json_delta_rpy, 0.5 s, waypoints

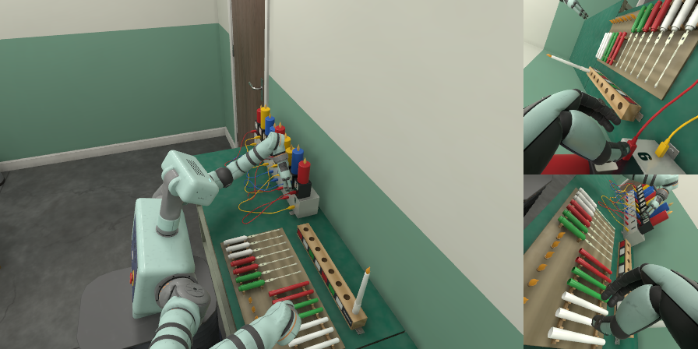R 380 -333 177, 17 -8 -98, 43 90 0, 21, tips 13 22 104, 20 56 105, 6 56 105. L 612 250 169, 26 -3 -96, 10 99 0, 24, tips 13 -21 104, 20 -57 105, 6 -57 105. Base. Camera 150 -776 1076, 25 76 -60, 95 -32 0

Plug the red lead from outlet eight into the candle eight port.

{"right": {"position": {"x": -0.3, "y": 0.2, "z": 0.2}, "thumb": {"thumb_x": 0.2, "thumb_y": -0.4, "thumb_z": 0.0}, "index": {"index_x": 0.2, "index_y": 0.5, "index_z": 0.2}, "middle": {"middle_x": 0.0, "middle_y": -0.1, "middle_z": 0.0}}, "left": {"position": {"x": -98.5, "y": 0.4, "z": 58.7}, "rotation": {"roll": -0.1, "pitch": 0.2, "yaw": -0.1}, "grip": 0.50, "thumb": {"thumb_x": 0.1, "thumb_y": 7.4, "thumb_z": 0.0}, "index": {"index_x": 0.0, "index_y": -8.3, "index_z": 0.0}, "middle": {"middle_x": 0.0, "middle_y": -7.7, "middle_z": 0.0}}, "base": {"forward": 0.0, "left": 0.1, "turn_left": 0.0}}
